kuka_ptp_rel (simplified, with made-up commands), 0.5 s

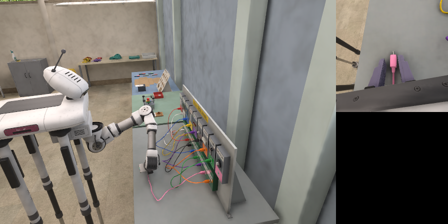R joints -12 110 106 122 68 110 162, 520 -133 22, -3 71 -70, 100 4 0, 27. Torso joints 566. Base. Camera 375 -1157 879, 26 87 -42, 95 -30 -4

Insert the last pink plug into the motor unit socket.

PTP_REL {A1 0.01, A2 -0.46, A3 0.55, A4 0.04, A5 0.59, A6 -0.24, A7 -0.09}
GRIP(0.0)
